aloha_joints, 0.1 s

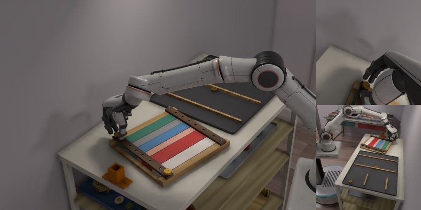R joints -13 38 69 -51 56 48, 833 88 61, 4 -1 -100, 85 -53 4, 32, tips 21 40 176, 34 93 178, 9 93 177, -14 57 94, -31 55 85. Torso joints 378. Base. Camera 121 1349 1132, 33 -77 -55, -93 -37 -4
[-0.221, 0.669, 1.203, -0.891, 0.985, 0.843, 0.24, 0.021, 0.040, 0.176, 0.034, 0.093, 0.178, 0.009, 0.093, 0.177, -0.014, 0.057, 0.094, -0.031, 0.055, 0.085, 0.378, 0.000, 0.000, 0.000]

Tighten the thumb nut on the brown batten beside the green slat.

[-0.221, 0.670, 1.204, -0.891, 0.983, 0.845, 0.23, 0.021, 0.041, 0.176, 0.034, 0.094, 0.178, 0.009, 0.094, 0.178, -0.014, 0.058, 0.094, -0.030, 0.055, 0.085, 0.378, 0.000, 0.000, 0.000]
